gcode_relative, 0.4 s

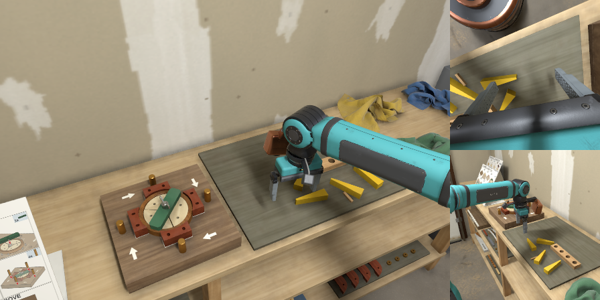R 427 281 965, 0 1 -100, -17 98 1, 110. Camera -212 538 1710, 74 -8 -67, -11 -99 -1

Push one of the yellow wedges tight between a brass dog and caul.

G91 G1 X18.5 Y-49.7 Z-27.3 A-0.2 B0.2 C0.5 S109.5
